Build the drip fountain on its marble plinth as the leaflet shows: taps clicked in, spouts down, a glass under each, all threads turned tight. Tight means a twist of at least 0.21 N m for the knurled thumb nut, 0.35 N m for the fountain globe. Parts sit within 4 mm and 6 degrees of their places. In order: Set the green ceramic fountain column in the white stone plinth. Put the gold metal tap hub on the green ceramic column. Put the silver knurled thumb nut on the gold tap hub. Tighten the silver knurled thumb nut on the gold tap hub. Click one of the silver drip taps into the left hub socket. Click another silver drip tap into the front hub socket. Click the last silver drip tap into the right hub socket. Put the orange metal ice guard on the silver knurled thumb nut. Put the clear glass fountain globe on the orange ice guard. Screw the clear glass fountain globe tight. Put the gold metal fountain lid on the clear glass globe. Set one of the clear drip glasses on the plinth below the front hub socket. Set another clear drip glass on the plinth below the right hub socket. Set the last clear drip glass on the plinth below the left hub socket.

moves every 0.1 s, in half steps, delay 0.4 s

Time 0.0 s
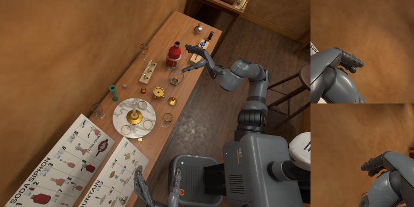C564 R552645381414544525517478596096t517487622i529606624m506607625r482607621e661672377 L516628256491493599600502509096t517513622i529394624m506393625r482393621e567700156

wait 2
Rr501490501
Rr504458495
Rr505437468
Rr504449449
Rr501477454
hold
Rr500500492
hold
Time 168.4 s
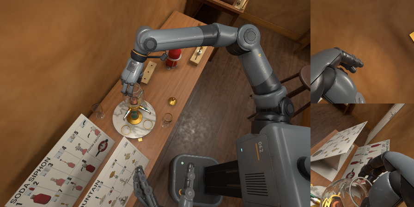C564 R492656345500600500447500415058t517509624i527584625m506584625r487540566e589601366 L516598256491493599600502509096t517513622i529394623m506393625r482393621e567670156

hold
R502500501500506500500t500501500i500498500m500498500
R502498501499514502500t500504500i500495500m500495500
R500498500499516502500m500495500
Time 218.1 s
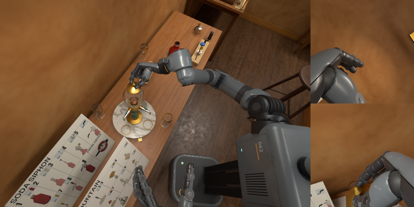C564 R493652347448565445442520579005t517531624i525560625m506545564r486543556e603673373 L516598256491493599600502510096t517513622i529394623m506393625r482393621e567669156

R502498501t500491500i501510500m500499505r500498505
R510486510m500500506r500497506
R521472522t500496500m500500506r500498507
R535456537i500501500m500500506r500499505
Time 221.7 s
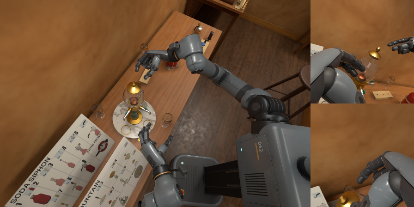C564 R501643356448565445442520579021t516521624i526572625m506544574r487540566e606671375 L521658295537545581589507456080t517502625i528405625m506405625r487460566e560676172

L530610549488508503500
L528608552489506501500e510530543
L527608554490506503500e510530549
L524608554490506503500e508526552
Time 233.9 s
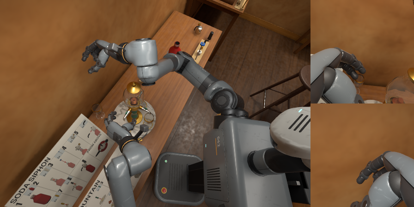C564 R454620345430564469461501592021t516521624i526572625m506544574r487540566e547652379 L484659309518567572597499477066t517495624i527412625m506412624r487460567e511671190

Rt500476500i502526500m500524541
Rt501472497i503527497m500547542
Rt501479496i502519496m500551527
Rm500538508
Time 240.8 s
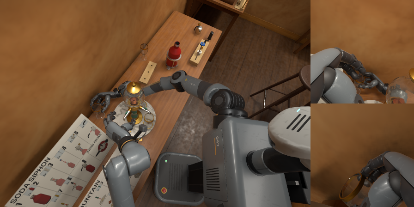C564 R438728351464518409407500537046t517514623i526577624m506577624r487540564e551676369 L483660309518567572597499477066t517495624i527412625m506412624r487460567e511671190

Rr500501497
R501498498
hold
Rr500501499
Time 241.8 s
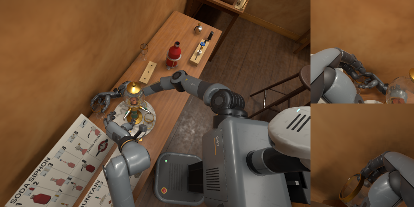C564 R438728351464518409407500537046t517514624i526576625m506577625r487542557e552676369 L483660309518567572597499477066t517495624i527412625m506412624r487460567e511671190

R569454571478490493500
R581458576477494494500
R590462573480502497500
R594466568483508499500
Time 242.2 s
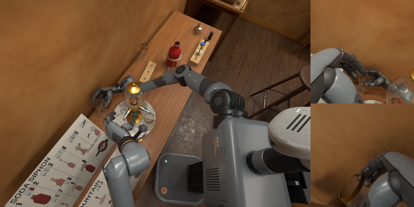C564 R443720356467514406406505534046t516514624i526576625m506577625r487542557e556671375 L483660309518567572597499477066t517495624i527412625m506412624r487460567e511671190

R602474561489516501500
R609482555493524502500
R613494547500532503500e590428522
R612506539506538502500
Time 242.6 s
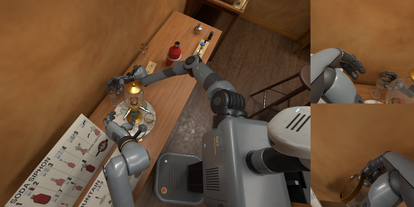C564 R461710372468500405406513532046t516514624i526576625m506577625r487542557e567662383 L483660310518567572597498477066t517495624i527412625m506412624r487460567e511671190

R605528521513544500500
R594546497518546499500
R570548456521546496500
R544540420522542494500
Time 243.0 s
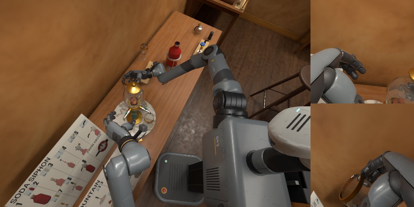C564 R485707384449498414414513550046t516514624i526576625m506577625r487542557e587649389 L483660310518567572597499477066t517495624i527412625m506412624r487460567e511671190

R528530415521532493500
R518520435516524492500
R509510466508514496500
R503502490
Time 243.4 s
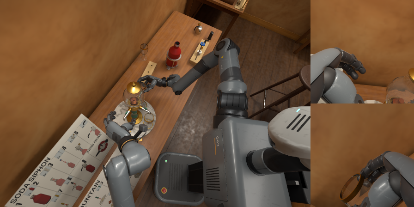C564 R502717380424510436436505577046t516514624i526576625m506577625r487542557e599638389 L483660310518567572597499477066t517495624i527412625m506412624r487460567e511671191

hold
R500500500500498500500
hold
R500502500
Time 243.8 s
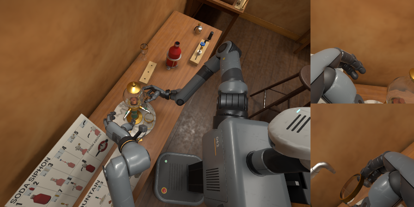C564 R505721369415519450449500586046t516514624i526576625m506577625r487542557e602641389 L483660309518567572597499477066t517495624i527412625m506412624r487460567e511671190

R498508499500498503500
R497510500499498504500
R499508502498500503500
R500508500e496510499
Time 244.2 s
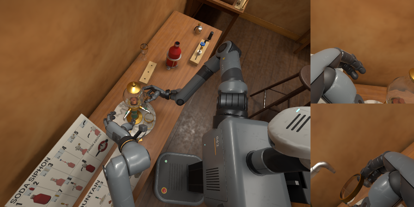C564 R505721369416519449448499586046t516514624i526576625m506577625r487542557e602641389 L483660309518567572597499477066t517495624i527412625m506412624r487460567e511671190

R501508498
R500508500
R500498500
hold
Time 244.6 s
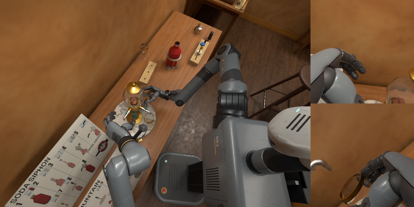C564 R505723369416516449448499585046t516514624i526576625m506577625r487542557e603645388 L483660309518567572597499477066t517495624i527412625m506412624r487460567e511671190

hold
hold
R501500498t502514498i500494499m500493499r500501499
hold
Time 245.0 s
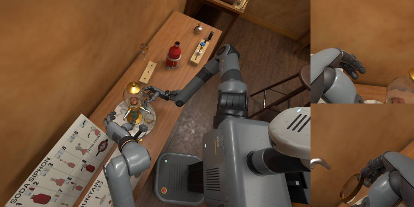C564 R505723369416516449448499585046t517514624i526576625m506577625r487542557e603645388 L483660309518567572597499477066t517495624i527412625m506412624r487460567e511671190

Rt502513499m500494499
Rt500506500i500497500m500497500
R500502500t499500500i500500501m500500499r500499501
Rt500499500i500501500m500501500
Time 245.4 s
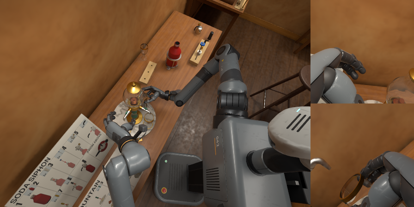C564 R505724369416516449448499585046t517514624i526576625m506577625r486543557e603645388 L483660309518567572597499477066t517495624i527412625m506412624r487460567e511671190

Rt500498500i500502500m500502500
Rt500498500i500502500m500502500
Rt500496500i500504500m500504500
Rt500492500i501510500m500509500r500499504
Rt500494500r500499505
R509498505t500497500r500499505
R520496513i500501499r500499505
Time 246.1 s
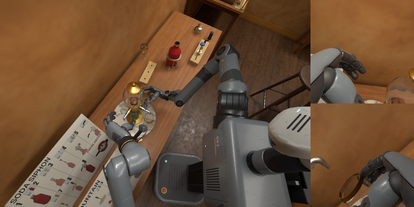C564 R505724369416516449448499585051t517511624i526579625m506579625r487542557e603645388 L483660309518567572597499477066t517495624i527412625m506412624r487460567e511671190

R532494520r500499504
R542492525r500500503
R554490532r500500502
R562488538
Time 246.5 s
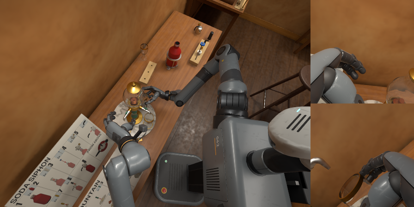C564 R505724369416516449448499585066t517505624i527588625m506587625r487541562e603645388 L483660309518567572597499477066t517495624i527412625m506412624r487460567e511671190

R546492528
R519496512
hold
hold
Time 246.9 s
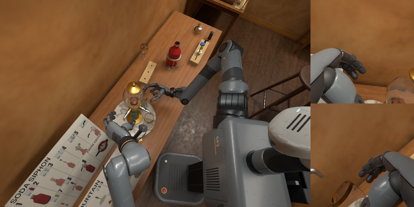C564 R514722375416517449448499585066t517505624i527588625m506588625r487540566e603638389 L483660309518567572597499477066t517495624i527412625m506412624r487460567e511671190

hold
hold
R497492546502510491500t500496500i500505500m500505500 L465498460500484500500
R494484592504518482500t500491500i501509500m500509500 L430498420502466501500
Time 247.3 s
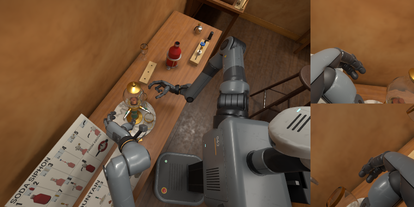C564 R521721378416517449448499585066t517505624i527588625m506588625r487540567e603634389 L483660309518567572597499477066t517495624i527412625m506412624r487460567e511671190

R493480606506522479500 L417500405502460501500e522500446
R492482608506524479500 L417500405502460501500e522502456
R492486611506524479500 L417500408502460501500e519498462
R492486611506524479500 L418500410502458501500e517494465
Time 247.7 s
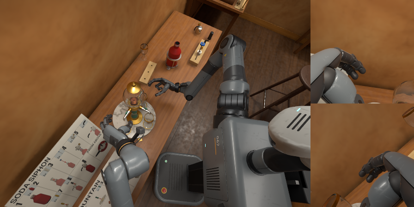C564 R520720386414520453452501588071t517503624i528590625m506591625r487540567e602632389 L478659304512567573599499485066t517495624i527412625m506412624r487460567e511671188

R494488612504526478500 L418500410502458501500e514494473
R495490610504526478500 L418500410502460501500e510492477
R494490609506526479500 L417502408500460500500e506492482
R495490610506526479500 L419500409499460502500e501492488
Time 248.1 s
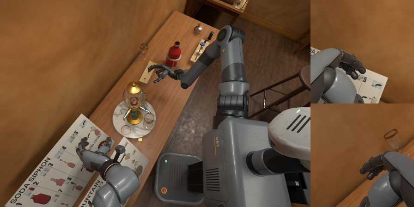C564 R518716410412535469468503595084t517496624i528596625m506597625r487540567e593619388 L458659283489566575599499515066t517495624i527412625m506412624r487460567e516671177

R497492612506526479500 L418500410500460503500
R499496606506524479500 L424500418502462501500
R500498578504518485500 L454500449502476501500
R503500548502512491500 L485500483499490502500
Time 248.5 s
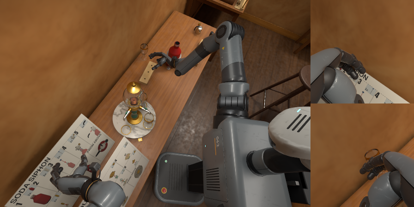C564 R518714435414549487487503599084t517496624i528597625m506597625r487540567e589614387 L439659263467565569590499544066t517495624i527412625m506412624r487460567e519669172

R503498535502510491500
R504500534502508491500
R501500531502508494500
R501502531502508494500
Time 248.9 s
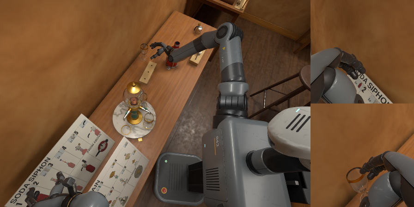C564 R518713454419559501502501600084t517496624i528597625m506597625r487540567e589616388 L425659249452564560578499563066t517495624i527412625m506412624r487460567e518667170

R502500527501506496500e490506503
hold
R499496504
hold
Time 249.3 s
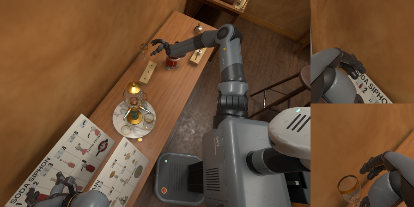C564 R518713462422562506508500600084t517496624i528597625m506597625r487540567e590619388 L426659249451564559577500563066t517495624i527412625m506412624r487460567e518667171

hold
R492508507t500503500i500495500m500496500e493510502
R485516513501500498500t500509500i499494500m500491500e485522506
R476516514t500510500m500491500e481522505
